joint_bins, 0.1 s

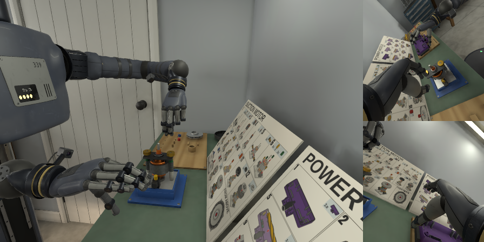R joints -30 12 -23 138 -50 -29 52, 414 -125 126, 76 11 -64, 65 -3 76, 96, tips 15 -12 123, 21 106 124, 4 106 125, -13 107 122, -28 104 102. L joints 83 55 -86 110 112 -59 -44, 453 132 178, 1 -4 -100, 2 100 -4, 22, tips 14 -28 124, 24 -65 125, 7 -66 125, -10 -40 66, -21 -39 60. Torso joints 750. Base. Camera 561 -421 372, -12 95 -28, 99 12 -1

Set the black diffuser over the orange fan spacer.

128 128 128 128 128 128 128 255 128 128 128 128 128 128 128 128 128 128 128 128 128 128 128 128 128 128 128 128 128 128 82 128 133 130 129 119 129 128 125 129 128 128 129 128 128 128 128 128 128 128
